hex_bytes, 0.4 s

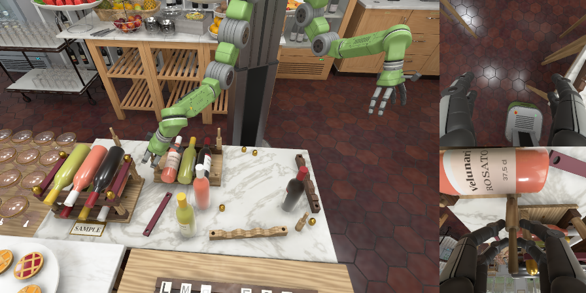R -275 675 571, -52 86 4, -7 0 -100, 21, tips 19 -19 146, 18 18 147, -18 13 146, -18 -13 146. L 679 542 733, 19 92 -36, -87 -1 -49, 126, tips 18 74 147, 18 -74 147, -18 -74 147, -18 74 147. Base. Camera 809, 0 73 69, 100 0 0

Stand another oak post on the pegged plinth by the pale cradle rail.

83D7FA870800800800F4E8008008008007ED7FA8007EA7F98008167F9800800800800800800000800800800800800800800800800800800800800800800
